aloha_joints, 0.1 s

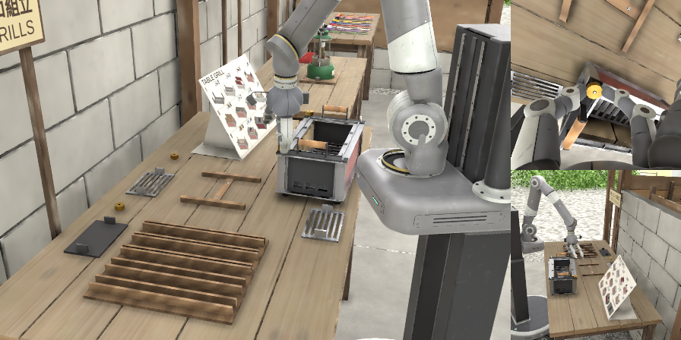R joints 17 8 -34 133 -11 41 29, 300 -316 168, -1 -12 -99, 0 -99 12, 22, tips 0 -26 176, 30 124 157, 0 19 178, -30 124 157. Torso joints 751. Base. Camera 540 1072 724, -11 -90 -41, -99 11 1
[0.288, 0.145, -0.601, 2.313, -0.190, 0.720, 0.509, 0.14, 0.000, -0.026, 0.176, 0.030, 0.124, 0.157, 0.000, 0.019, 0.178, -0.030, 0.124, 0.157, 0.751, 0.000, 0.000, 0.000]

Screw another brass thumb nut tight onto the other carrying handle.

[0.288, 0.144, -0.601, 2.313, -0.191, 0.720, 0.509, 0.03, 0.000, 0.002, 0.164, 0.030, 0.117, 0.163, 0.000, -0.019, 0.157, -0.030, 0.117, 0.164, 0.751, 0.000, 0.000, 0.000]
